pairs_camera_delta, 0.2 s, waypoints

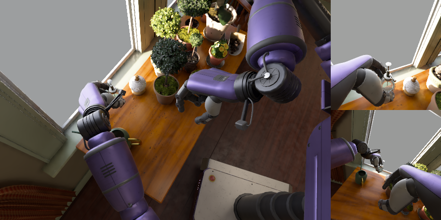R 98 10 815, -19 53 82, -72 -65 25, 25, tips 26 46 217, 37 121 220, 1 74 127, -20 70 116, -39 68 105. L -242 -65 1032, 33 -4 94, 80 55 -25, 63, tips 26 -38 217, 42 -127 219, 11 -127 219, -18 -74 98, -39 -73 89. Camera 1062, 5 -42 -90

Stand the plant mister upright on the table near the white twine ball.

R: position x=+0 y=+0 z=+0 rotation rx=-0.5 ry=+0.2 rz=-0.4 grip=-1 thumb thumb_x=+0 thumb_y=+0 thumb_z=+0 index index_x=-1 index_y=-3 index_z=-1 middle middle_x=+0 middle_y=+1 middle_z=+2 ring ring_x=+0 ring_y=+0 ring_z=+0 little little_x=+2 little_y=+0 little_z=+0 | L: position x=-20 y=+19 z=+80 rotation rx=+1.6 ry=-2.6 rz=-1.6 grip=-14 thumb thumb_x=+2 thumb_y=-30 thumb_z=-7 index index_x=-2 index_y=+16 index_z=-3 middle middle_x=-1 middle_y=+14 middle_z=-4 ring ring_x=+0 ring_y=+0 ring_z=+0 little little_x=+1 little_y=+1 little_z=+1
